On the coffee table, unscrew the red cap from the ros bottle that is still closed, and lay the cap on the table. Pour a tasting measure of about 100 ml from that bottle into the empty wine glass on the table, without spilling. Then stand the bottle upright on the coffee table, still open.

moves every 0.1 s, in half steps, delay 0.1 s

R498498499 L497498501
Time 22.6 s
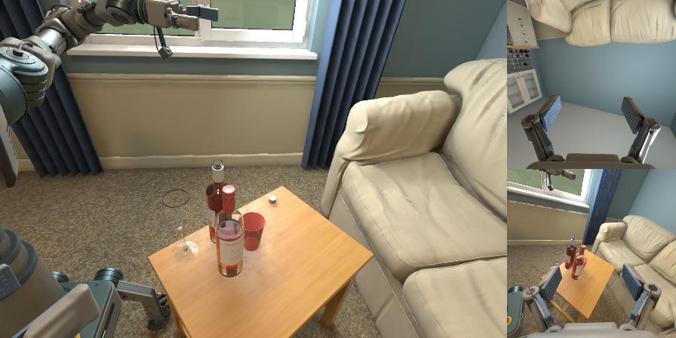C536 R456553279539520590590470467096e365534192 L472521417595507470530493595096e355537475

R501504505 L499498497499500502500
R509514512501496503500 L501500491497498505500
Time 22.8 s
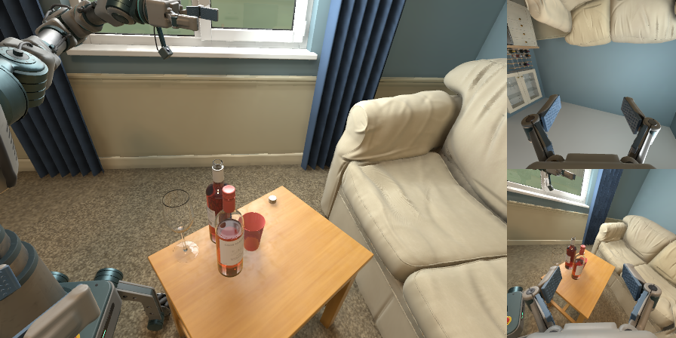C536 R457554279539520590590470467096e365534192 L472521417595507470530493595096e355537475

R516532524502494504500 L503504483494496510500
R522548537501492505500 L506508475492496516500
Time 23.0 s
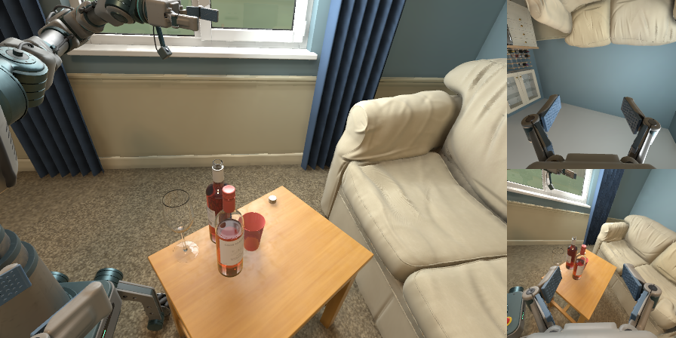C536 R458556281537520591591472469096e368535191 L472521416595509471530495595096e357538475

R527560549502488508500 L507510469489494522500
R531570556504486509500 L507510465487492525500
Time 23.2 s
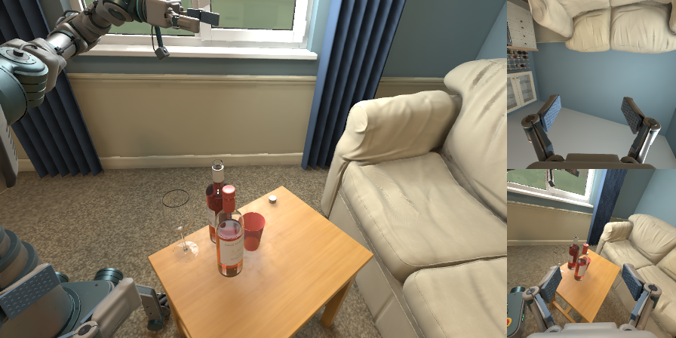C536 R461562286533520592592474472096e376538190 L473522413595515472528500596096e362541476

R532576559504486509500 L509512461486492527500
R532574559502488508500 L510512460488492528500
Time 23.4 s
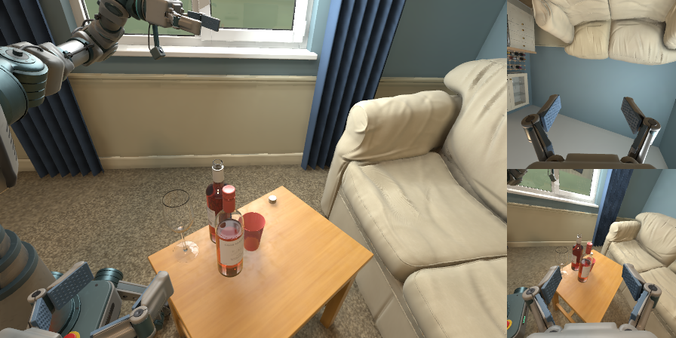C536 R464571293527519594595478477096e387544189 L474524409594522474525508597096e374547477

R530574558502488508500 L507516457488492528500
R532576559502486508500 L505522456488492528500
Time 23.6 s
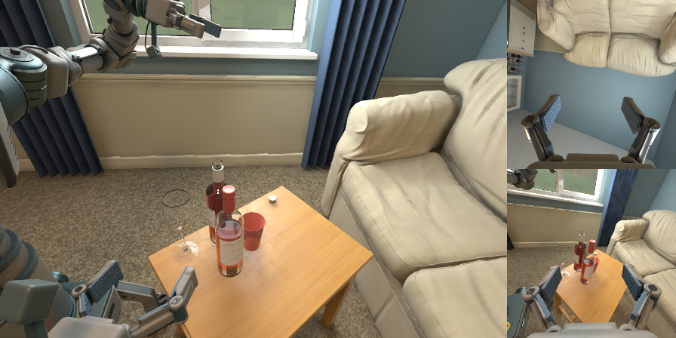C536 R468579299522519596597481482096e398551191 L475525404592531475521515597096e388552475

R533574557502486508500 L505534456488492528500
R533574557502488508500 L503544455486490527500
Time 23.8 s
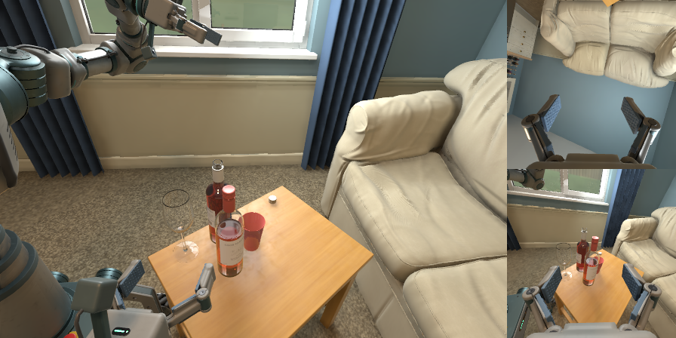C536 R472588306515518597598485487096e408560194 L476529400589539476516522596096e399554472

R533574557501488510500e576566553 L502552454486490527500
R532574559503486511500e574560559 L500560453488492528500
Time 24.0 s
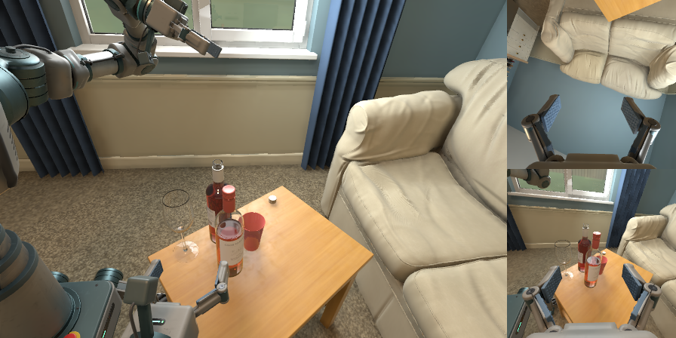C536 R476596312510518598599488492096e416568199 L477534395585547478510528595096e407554469

R533572557502486508500 L501562456490494524500
R534574560502488508500 L500558461489494522500
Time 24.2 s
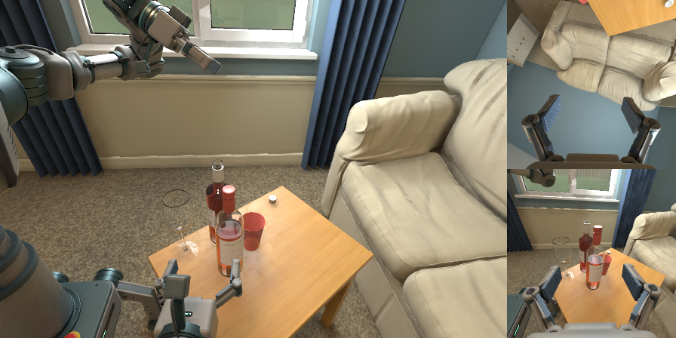C536 R480605319503516599600492498096e424575205 L477541390581554478504533594096e413556466

R532574559502488508500 L500544469490494517500
R530574558502488508500 L499530478493496512500
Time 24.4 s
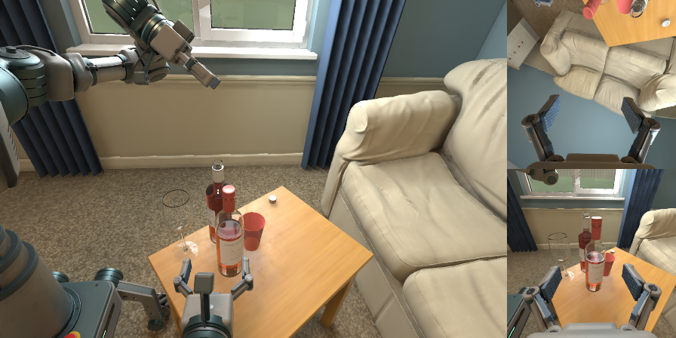C536 R484613325498515599600496503096e431582213 L478548385577559477499537593096e418558463

R523570558500492507500 L497518486498498508500
R512564554500496504500
